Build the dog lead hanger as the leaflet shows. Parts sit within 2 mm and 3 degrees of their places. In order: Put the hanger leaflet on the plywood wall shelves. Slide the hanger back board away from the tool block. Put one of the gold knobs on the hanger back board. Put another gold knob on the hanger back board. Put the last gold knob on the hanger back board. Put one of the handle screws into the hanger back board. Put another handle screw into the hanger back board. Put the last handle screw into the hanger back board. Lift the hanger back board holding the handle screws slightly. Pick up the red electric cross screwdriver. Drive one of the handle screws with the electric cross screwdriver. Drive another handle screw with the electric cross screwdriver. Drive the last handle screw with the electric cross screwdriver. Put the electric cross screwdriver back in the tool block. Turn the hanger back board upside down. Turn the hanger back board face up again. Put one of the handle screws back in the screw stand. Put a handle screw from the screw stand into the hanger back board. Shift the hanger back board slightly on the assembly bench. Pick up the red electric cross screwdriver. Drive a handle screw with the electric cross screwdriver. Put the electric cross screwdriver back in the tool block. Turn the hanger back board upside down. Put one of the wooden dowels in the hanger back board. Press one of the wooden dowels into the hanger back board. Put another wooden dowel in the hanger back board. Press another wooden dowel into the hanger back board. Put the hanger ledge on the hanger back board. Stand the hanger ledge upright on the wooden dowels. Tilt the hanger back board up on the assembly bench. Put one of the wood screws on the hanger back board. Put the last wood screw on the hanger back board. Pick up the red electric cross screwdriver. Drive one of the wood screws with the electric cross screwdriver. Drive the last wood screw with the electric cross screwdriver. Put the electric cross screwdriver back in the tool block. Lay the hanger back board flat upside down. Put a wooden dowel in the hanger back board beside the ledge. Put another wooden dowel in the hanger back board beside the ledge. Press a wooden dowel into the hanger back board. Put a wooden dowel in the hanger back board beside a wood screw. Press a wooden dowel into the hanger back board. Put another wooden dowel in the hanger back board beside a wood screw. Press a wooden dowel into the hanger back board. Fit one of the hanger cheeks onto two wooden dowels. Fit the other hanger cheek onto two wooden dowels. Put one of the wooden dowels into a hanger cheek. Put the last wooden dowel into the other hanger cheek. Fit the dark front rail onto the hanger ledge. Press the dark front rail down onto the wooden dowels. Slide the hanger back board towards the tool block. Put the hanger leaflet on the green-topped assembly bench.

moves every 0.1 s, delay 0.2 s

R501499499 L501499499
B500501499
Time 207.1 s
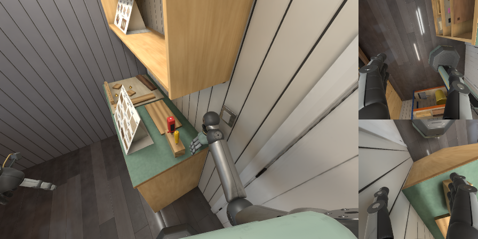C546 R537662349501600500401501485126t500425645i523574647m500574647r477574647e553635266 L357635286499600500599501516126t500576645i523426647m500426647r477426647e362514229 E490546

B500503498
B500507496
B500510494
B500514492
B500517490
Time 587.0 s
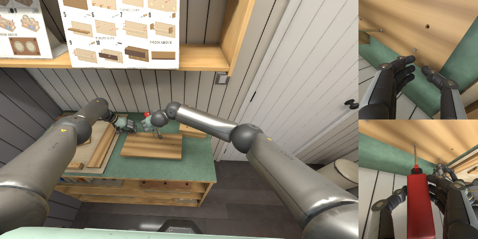C547 R458645377464575555415498447035t500473644i523526646m500526647r477525646e555588308 L418677387548587511415549482013t500516644i523485646m500486646r477486646e414582312 E502547

hold
hold
R502507499
hold
R502507499
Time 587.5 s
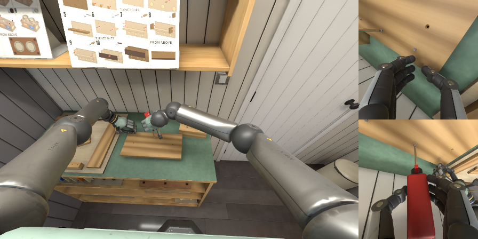C547 R458645377464576555415498447035t500473644i523526646m500526647r477525646e555588308 L418677387548587511415549482012t500516644i523485646m500486646r477486646e414581312 E502547

hold
R502507499
hold
R502507499t500540480r500475490
hold
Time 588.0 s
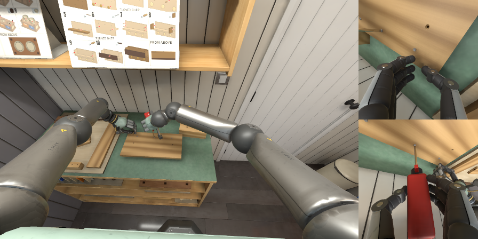C547 R458646377464576555415498447035t500473644i523526646m500526647r477525646e555588308 L418677387548587511415549482012t500516644i523485646m500486646r477486646e414582312 E502547

R502507499
hold
hold
R502507499
hold
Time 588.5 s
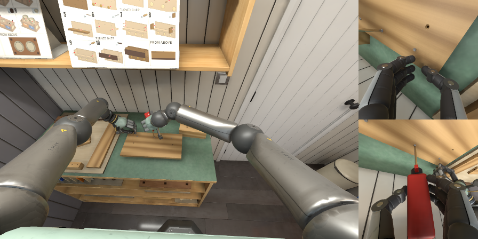C547 R458646377464576555415498447035t500473644i523526646m500525647r477525646e555588308 L418677387548587511415549482012t500516644i523485646m500486646r477486646e414582312 E502547

R502507499
hold
hold
R502508499
hold
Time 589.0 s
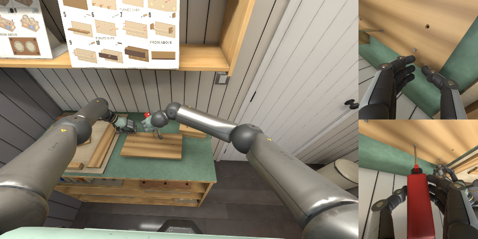C547 R458646377464576555415498447035t500473644i523526646m500525647r477525646e555588307 L418677387548587511415549482013t500516645i523485646m500486646r477486646e414582312 E502547

hold
hold
hold
R502508499 Lt500508502
hold
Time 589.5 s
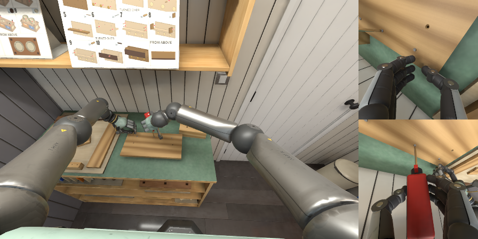C547 R458646377463575554416498446035t500473644i523525646m500525646r477525646e555588308 L418677387548587511415549482013t500516645i523485646m500486646r477486646e414582312 E502547

hold
hold
R502509499 Lt500509503
hold
hold
hold
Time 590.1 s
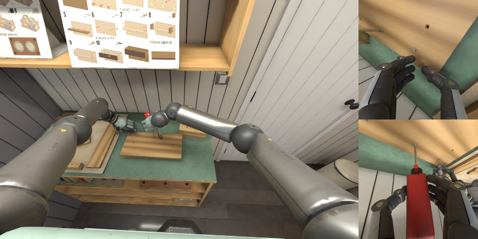C547 R458646377463575554416498446035t500473644i523525646m500525646r477525646e556588307 L418677387548587511415549482012t500516644i523485646m500486646r477486646e414582312 E502547

hold
hold
hold
R502502498 L501500495
R503494498 L501498495
